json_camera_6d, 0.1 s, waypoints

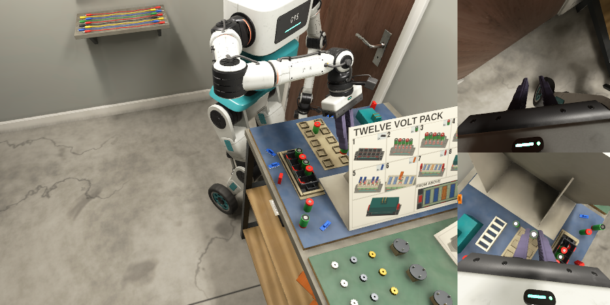R 361 -30 947, 27 84 47, -75 49 -44, 21. L 418 -121 1864, 0 67 74, -13 73 -67, 30. Base. Camera 1672, 0 -67 -74
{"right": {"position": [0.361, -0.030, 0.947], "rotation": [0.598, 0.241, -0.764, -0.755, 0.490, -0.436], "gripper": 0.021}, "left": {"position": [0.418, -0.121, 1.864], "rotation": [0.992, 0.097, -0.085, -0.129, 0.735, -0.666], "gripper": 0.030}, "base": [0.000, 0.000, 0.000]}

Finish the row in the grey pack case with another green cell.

{"right": {"position": [0.271, 0.022, 0.914], "rotation": [0.396, 0.344, -0.851, -0.902, 0.316, -0.293], "gripper": 0.000}, "left": {"position": [0.418, -0.121, 1.864], "rotation": [0.992, 0.098, -0.084, -0.129, 0.740, -0.660], "gripper": 0.030}, "base": [0.000, 0.000, 0.000]}
